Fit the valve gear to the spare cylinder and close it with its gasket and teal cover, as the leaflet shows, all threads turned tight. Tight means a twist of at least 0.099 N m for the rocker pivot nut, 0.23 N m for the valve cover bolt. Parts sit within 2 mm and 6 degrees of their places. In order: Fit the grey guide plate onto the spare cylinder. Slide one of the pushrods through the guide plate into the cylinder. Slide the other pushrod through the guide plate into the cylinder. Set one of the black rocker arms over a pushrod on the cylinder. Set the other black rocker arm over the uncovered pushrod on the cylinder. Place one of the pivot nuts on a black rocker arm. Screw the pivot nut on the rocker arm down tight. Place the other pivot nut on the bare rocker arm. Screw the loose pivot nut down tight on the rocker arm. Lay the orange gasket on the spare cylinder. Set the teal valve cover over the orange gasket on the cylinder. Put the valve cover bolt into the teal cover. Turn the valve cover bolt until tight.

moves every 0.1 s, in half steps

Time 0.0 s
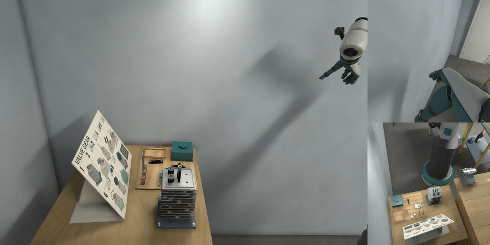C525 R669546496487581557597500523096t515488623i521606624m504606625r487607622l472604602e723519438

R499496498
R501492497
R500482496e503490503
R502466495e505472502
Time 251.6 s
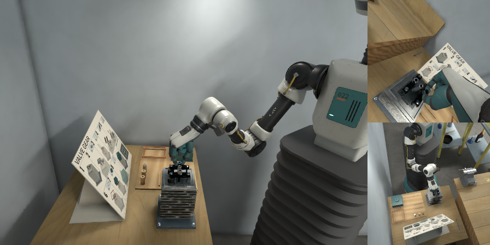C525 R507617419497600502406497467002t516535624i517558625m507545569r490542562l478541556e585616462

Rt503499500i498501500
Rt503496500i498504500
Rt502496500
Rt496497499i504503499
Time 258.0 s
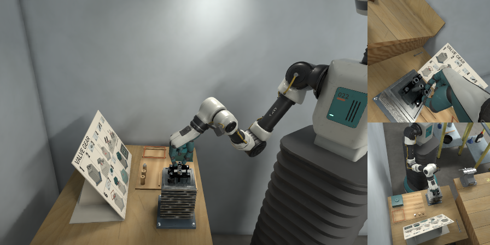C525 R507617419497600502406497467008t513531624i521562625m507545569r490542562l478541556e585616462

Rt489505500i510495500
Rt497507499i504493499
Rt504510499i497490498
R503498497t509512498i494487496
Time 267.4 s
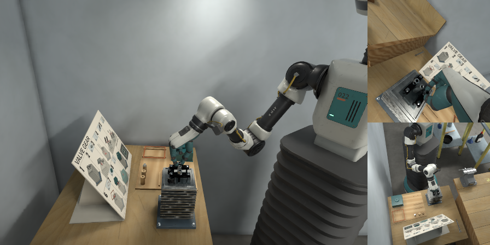C525 R507617419500600500404500471000t512536623i517557625m507545563r490542556l478541551e583616463

R502498499502532499500
R503496501501532502500
R502496499501532502500
R502496499500534500500
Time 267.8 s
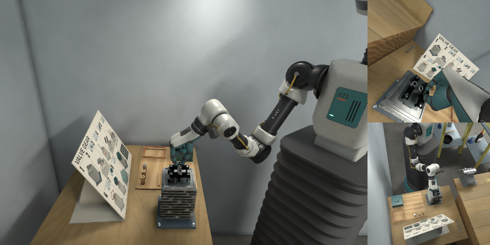C525 R507617419500600500400500494001t512535623i517557625m507545562r490543556l478542551e587617452

R502496499500534500500
R502498499502532499500
R502496499502530499500t511534483i506468482
R502496499500524500500
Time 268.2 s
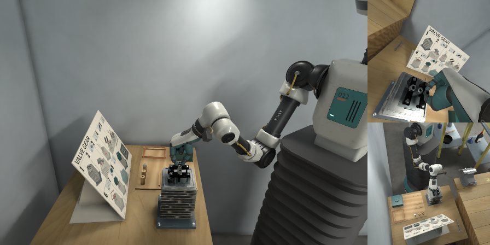C525 R507617419500600500401500517000t511535623i517557625m507545562r490543556l478542551e588617444

R503496501500516500500
R503496501500512500500
R502496499500512500500
R502496499502510499500
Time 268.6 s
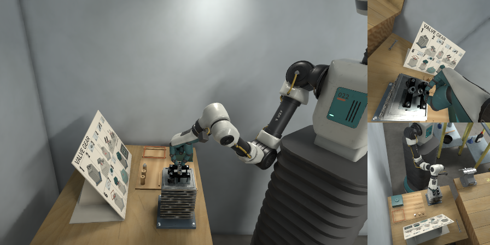C525 R507617419500600500403500526001t511535623i517557625m507545562r490543556l478542551e588616441

R502496499503510501500t513534483
R502496499501512502500
R502496499500512500500
R502496499500512500500
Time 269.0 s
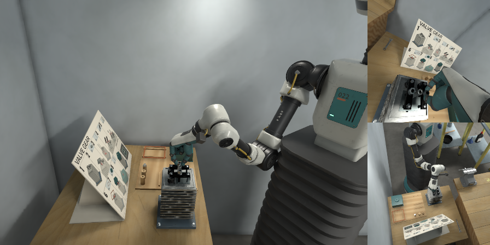C525 R507617419500600501406500533001t512535624i517557625m507545562r490543556l478542551e588616438

R502496499500512500500
R502496499500498500500
Rt514534482i506469483
hold
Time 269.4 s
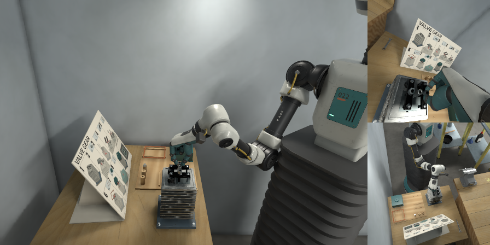C525 R507617419500600501406500533001t513535624i517557625m507545562r490543556l478542551e588616438

hold
R502496499500500500500
Rt509524491i503479491
Rt502506498i500495498
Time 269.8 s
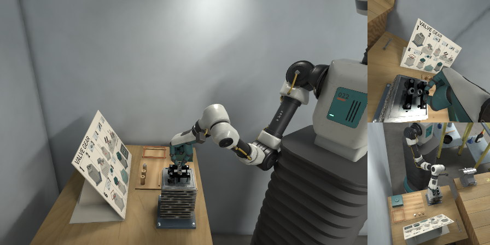C525 R507617419500600501406500533001t514535624i520557625m507545562r490543556l478542551e588616438

Rt500498500i499502500
R500498496t499496500i497503500
Rt500494500i498506500m500500501r500499501l500500501
Rt502495500i498507499m500499505r500498504l500499504
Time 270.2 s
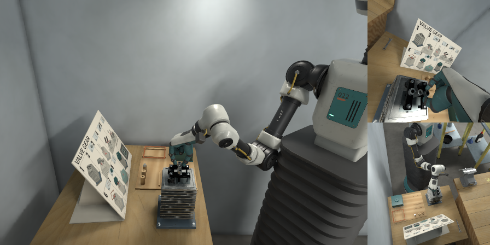C525 R507617419500600501406500533009t513529624i516562625m507545563r490542556l478541551e588616438

Ri498505500m500499506r500499503l500499503
Rt502499500i499502500m500497506r500499506l501498505
Rm499500506l501500503
Rt501501501r500500504l500501503
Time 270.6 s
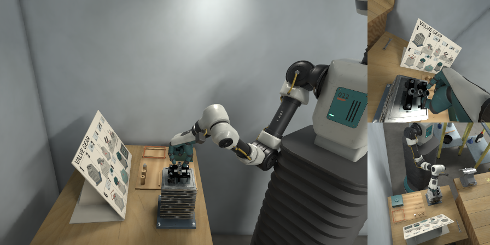C525 R507617419500600501406500533012t515527624i515566625m506543571r490541563l478540557e588616438

Rm500501504r500500502l500500502
Rr500500502
hold
R502492499r500500501l501500501
R502482499r500499501l501500501
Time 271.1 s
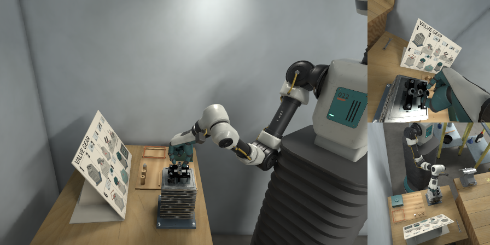C525 R507617419500600501406500533011t515528625i515566625m507543574r490541565l478540559e588616438

R504468500
R504454500l500499501
R504452499
R502468499
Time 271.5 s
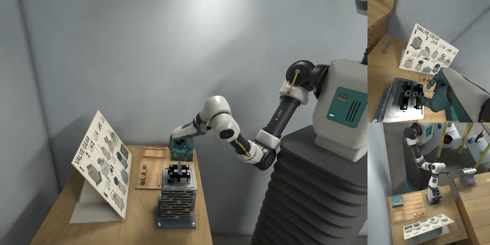C525 R507609419500600501406500533011t515528625i515566625m507543574r490540566l478539560e584613435

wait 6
R504498499
hold
R502498499
hold
Ri500501500
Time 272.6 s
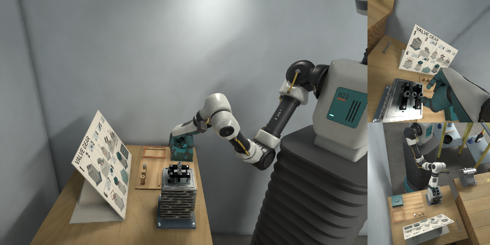C525 R507609419500600501406500533011t515528625i515566625m507543574r490540566l478539560e584613435

Rt500489501i499514500m499502507r500500502l501500500
Rt498467500i499531498m498518529r499504520l502497507
Rt498449491i502549489m496554540r497533545l498512535
Rt498450483i504545485m497576526r495573541l493550543
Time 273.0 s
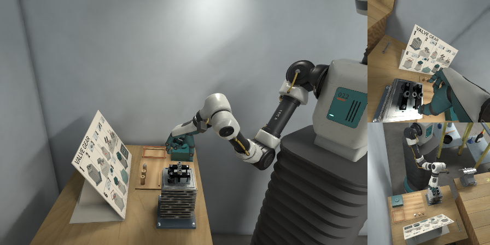C525 R507609419500600501406500533068t514497625i515598623m504562605r489545591l480537573e584613435

Rt499467482i506527487m500568503r499578518l487582517
Rt501484488i505515490l492569492
Rt502494494r502520493l498535482
Rr500512493l502511490
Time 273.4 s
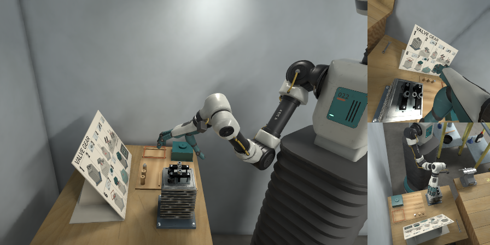C525 R507609419500600501406500533096t514464607i521628608m504629609r488623609l468619590e584613435

R496502508500496500500t501505505i500492507m500492507r500496505l503497503
R475518537504486500500t500512510i500489510m500488510r500491508l503492508
R457534563506478500500t500512509i500488509m500488509l502496504
R454544577506478498500t500510506i500494504m500495504l501496503
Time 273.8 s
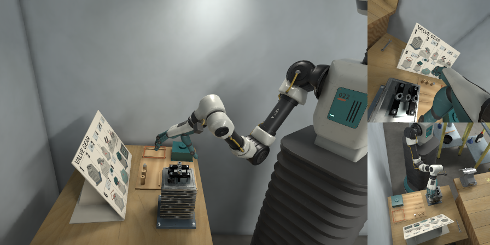C525 R502613426500600504403499525096t515473615i521619616m504619618r488618615l472615594e580614448

R459550577504478499500t500503502m500500499
R466556575502480499500t500509504i500491504m500496501
R472558574501482497500t500496497i500499501m500498501
R477556575499486498500t500498499
